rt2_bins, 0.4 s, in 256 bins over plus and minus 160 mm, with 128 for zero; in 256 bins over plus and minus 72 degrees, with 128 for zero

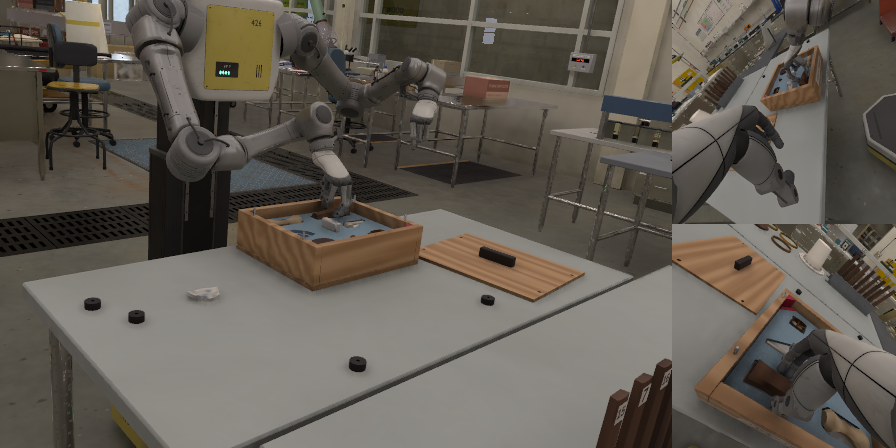R 467 80 90, -13 0 -99, 99 -2 -13, 36, tips 14 25 134, 26 77 135, 7 77 135, -11 46 62. L 376 484 212, 0 0 -100, -58 82 0, 23, tips 15 -24 123, 17 -78 124, 7 -47 80, -11 -43 71. Base. Camera 1586 -978 529, -69 66 -30, 67 74 10

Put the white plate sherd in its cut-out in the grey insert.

0 129 128 129 128 128 128 164 128 128 128 128 128 128 128 129 128 128 127 133 128 128 128 128 128 128 198 128 128 128 128 128 128 128 128 128 128 128 128 128 128 128
